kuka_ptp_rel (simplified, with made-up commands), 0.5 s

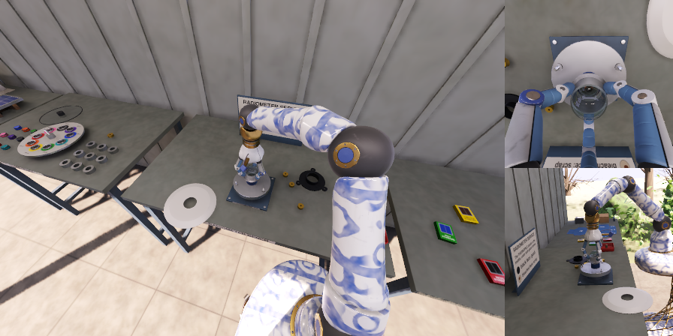R joints -10 37 42 84 -26 69 -5, 467 310 123, -1 -1 -100, 50 87 -1, 48, tips 0 -32 146, 28 16 146, -28 16 146. Torso joints 499. Base. Head 17 48. Camera 16 174 671, 64 19 -74, 29 -96 0

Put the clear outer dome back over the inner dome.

PTP_REL {A1 0.14, A2 0.12, A3 -0.12, A4 0.41, A5 -0.10, A6 -0.50, A7 -0.04}
GRIP(33.8)
